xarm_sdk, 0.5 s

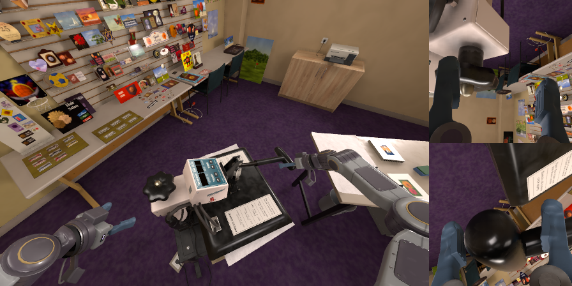R 457 -484 1187, 49 33 -81, 0 93 37, 72. L 420 191 1356, 49 -35 -80, 70 70 12, 72. Base. Head -20 50. Camera 232 -26 1791, 60 -22 -77, -34 -94 0
right.set_servo_cartesian([457.2, -484.4, 1186.5, 155.1, 27.4, 168.2])
right.set_gripper_position(850)
left.set_servo_cartesian([420.2, 191.1, 1356.1, 171.5, 35.9, 130.2])
left.set_gripper_position(850)
base.move(0.0, 0.0, 0.0)
head.move(-19.9, 50.0)

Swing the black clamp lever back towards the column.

right.set_servo_cartesian([461.3, -481.8, 1180.6, 155.1, 27.6, 168.6])
right.set_gripper_position(378)
left.set_servo_cartesian([419.5, 192.3, 1348.7, 171.5, 36.0, 130.8])
base.move(-0.1, -0.3, 0.0)
head.move(-19.9, 49.9)
